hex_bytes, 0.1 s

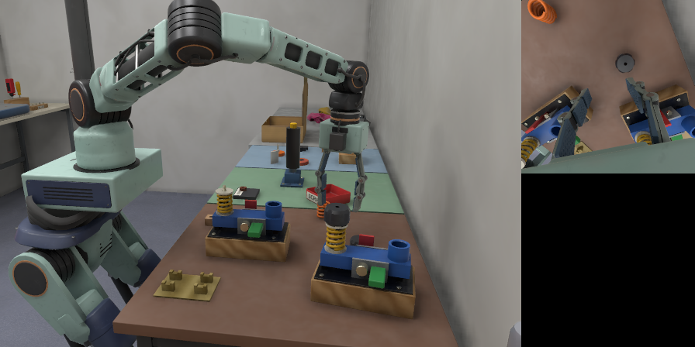R 181 351 933, -2 100 0, 88 2 -47, 71. Base. Camera 483, 0 29 96, 100 1 0

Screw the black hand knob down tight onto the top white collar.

8468B18AD8067F47587C0800800800
